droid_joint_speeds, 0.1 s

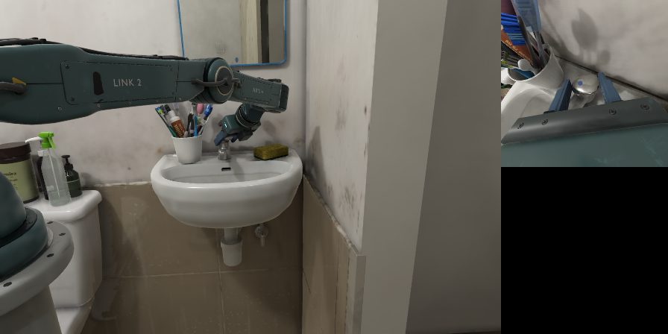R joints 34 86 22 -62 29 -19, 703 -207 869, 64 50 -59, 62 -79 0, 50. Camera -261 -265 1073, 96 -1 -29, -3 -100 -4

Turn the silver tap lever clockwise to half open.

[-0.03, -0.53, 1.17, 0.47, -0.37, -0.57, 0.64]
